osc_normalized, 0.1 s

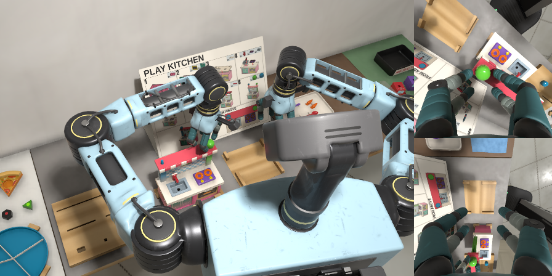R 453 -124 221, -1 0 -100, -96 -29 1, 51, tips 19 -34 130, 19 34 131, -19 34 131, -19 -34 131. L 445 73 187, 0 0 -100, -78 62 -1, 32, tips 19 24 131, 19 -24 131, -19 -24 131, -19 23 131. Base. Camera -221 255 1109, 58 -16 -80, -18 -98 7

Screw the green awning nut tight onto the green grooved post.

[0.000, 0.000, 0.000, 0.000, 0.000, 0.000, 0.07, 0.000, 0.000, 0.000, 0.000, 0.000, 0.000, 0.000, 0.000, 0.000, 0.000, 0.000, 0.000, -0.024, 0.000, 0.005, 0.001, -0.001, 0.318, 0.42, 0.000, 0.000, 0.000, 0.000, 0.000, 0.000, 0.000, 0.000, 0.000, 0.000, 0.000, 0.000, 0.000, 0.000, 0.000]
